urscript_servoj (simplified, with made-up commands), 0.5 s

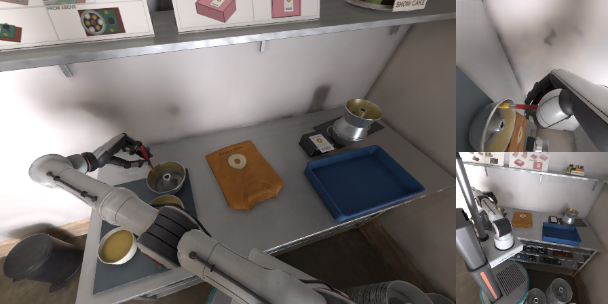R joints -90 74 26 -98 111 8, 287 711 1031, 49 -56 -66, 81 58 11, 7, tips 21 51 176, 33 79 177, 10 79 180, -14 61 79, -31 59 72. Torso joints 583. Base. Head 26 50. Camera 9 195 1645, 58 28 -77, 44 -90 0
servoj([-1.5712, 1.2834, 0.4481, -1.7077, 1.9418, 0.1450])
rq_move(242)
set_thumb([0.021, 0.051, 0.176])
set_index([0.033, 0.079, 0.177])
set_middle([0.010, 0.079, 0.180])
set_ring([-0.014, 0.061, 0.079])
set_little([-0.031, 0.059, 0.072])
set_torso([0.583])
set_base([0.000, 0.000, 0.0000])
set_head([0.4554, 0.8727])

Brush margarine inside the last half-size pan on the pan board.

servoj([-1.6666, 1.1312, 0.7416, -1.6928, 1.9579, 0.3052])
rq_move(254)
set_thumb([0.025, 0.075, 0.167])
set_index([0.030, 0.064, 0.171])
set_middle([0.009, 0.070, 0.175])
set_ring([-0.015, 0.061, 0.079])
set_little([-0.030, 0.059, 0.073])
set_base([0.000, 0.000, 0.0003])
